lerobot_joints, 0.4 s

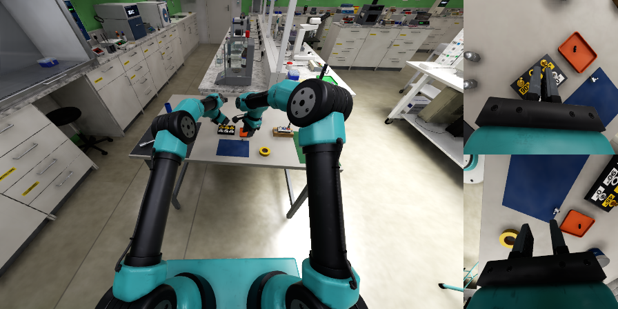R joints -14 49 79 -11 54 81, 722 -102 947, 2 19 -98, 87 48 11, 32. L joints -12 66 49 17 40 121, 877 21 914, 38 -56 -73, -83 -56 0, 6. Camera 49 -1 1500, 68 -1 -74, -2 -100 0
{"right_j1.pos": -14.5, "right_j2.pos": 48.9, "right_j3.pos": 79.4, "right_j4.pos": -11.0, "right_j5.pos": 53.6, "right_j6.pos": 81.4, "right_grip.pos": 34, "left_j1.pos": -11.6, "left_j2.pos": 66.1, "left_j3.pos": 49.0, "left_j4.pos": 17.5, "left_j5.pos": 40.0, "left_j6.pos": 120.7, "left_grip.pos": 6}

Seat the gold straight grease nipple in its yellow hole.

{"right_j1.pos": -15.6, "right_j2.pos": 53.5, "right_j3.pos": 72.8, "right_j4.pos": -20.6, "right_j5.pos": 61.8, "right_j6.pos": 63.5, "right_grip.pos": 34, "left_j1.pos": -11.6, "left_j2.pos": 66.5, "left_j3.pos": 48.9, "left_j4.pos": 17.0, "left_j5.pos": 39.7, "left_j6.pos": 120.7, "left_grip.pos": 0}
